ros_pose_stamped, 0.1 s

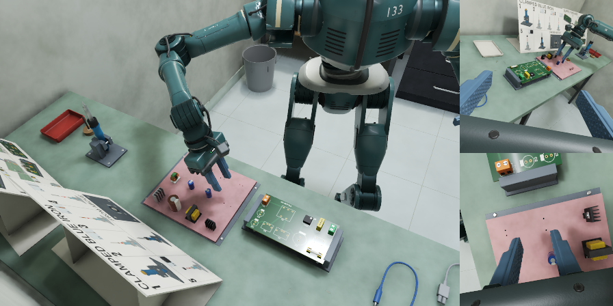R 469 -318 871, 12 31 -94, 94 -35 1, 37. L 423 218 1039, 37 -90 -24, -91 -40 10, 110. Base. Camera 970 -136 1562, -64 -19 -74, -20 98 -8
right_pose: {position: {x: 0.4691, y: -0.3183, z: 0.8710}, orientation: {x: -0.809, y: -0.563, z: -0.140, w: 0.094}}
right_gripper: {position: 0.0369}
left_pose: {position: {x: 0.4235, y: 0.2183, z: 1.0392}, orientation: {x: 0.673, y: -0.407, z: 0.495, w: 0.370}}
left_gripper: {position: 0.1100}
base: {forward: 0.0000, left: 0.0000, turn_left: 0.000}

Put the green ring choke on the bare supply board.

right_pose: {position: {x: 0.4551, y: -0.3686, z: 0.8711}, orientation: {x: -0.809, y: -0.563, z: -0.139, w: 0.094}}
base: {forward: -0.0001, left: 0.0000, turn_left: 0.000}
